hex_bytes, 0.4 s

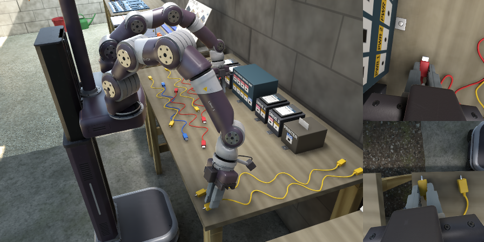R 51 678 585, -27 94 -22, -44 9 90, 16. L 162 697 1318, 9 96 -27, -95 0 -32, 16. Base. Camera 732, -3 55 83, 100 6 0

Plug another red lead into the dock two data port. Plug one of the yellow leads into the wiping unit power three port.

B6E8446A47D4594585FFF78981B5518B08015EFFFF800800800
